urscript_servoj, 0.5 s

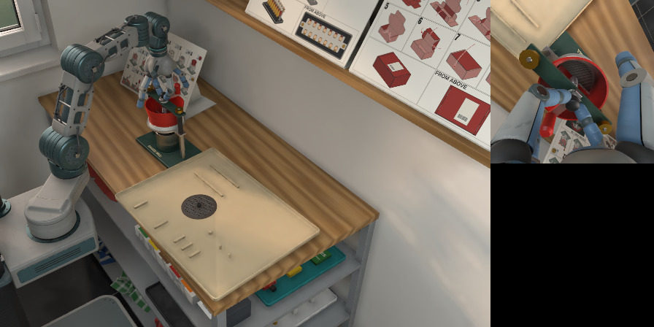R joints -45 31 19 74 2 86 -83, 577 213 240, 2 0 -100, -9 100 0, 14, tips 0 -16 156, 97 0 156, 0 18 156, -97 0 155. Torso joints 593. Base. Camera -183 -1283 1263, 47 62 -63, 80 -60 1
servoj([-0.7884, 0.5491, 0.3384, 1.2851, 0.0299, 1.5027, -1.4498])
rq_move(232)
set_thumb([0.000, -0.016, 0.156])
set_index([0.097, 0.000, 0.156])
set_middle([0.000, 0.018, 0.156])
set_ring([-0.097, 0.000, 0.155])
set_torso([0.593])
set_base([0.000, 0.000, 0.0000])

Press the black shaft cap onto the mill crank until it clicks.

servoj([-0.7783, 0.5315, 0.3438, 1.2634, 0.0520, 1.5273, -1.4619])
rq_move(255)
set_thumb([0.000, 0.004, 0.145])
set_index([0.098, 0.000, 0.156])
set_middle([0.000, -0.012, 0.137])
set_base([0.000, 0.000, -0.0001])
